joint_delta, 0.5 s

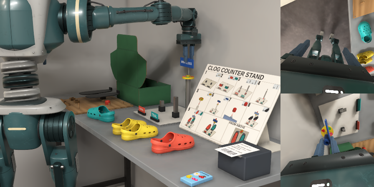R joints 100 72 -105 48 -84 88 -50, 428 -660 1065, 0 0 -100, -43 90 0, 21. L joints 107 24 -100 132 -81 78 -75, 272 51 1078, 0 0 -100, 0 -100 0, 110. Torso joints 493. Base. Camera -1431 -455 1294, 98 1 -21, 1 -100 -1

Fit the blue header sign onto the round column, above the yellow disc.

R496501501505500496479479 B500500500
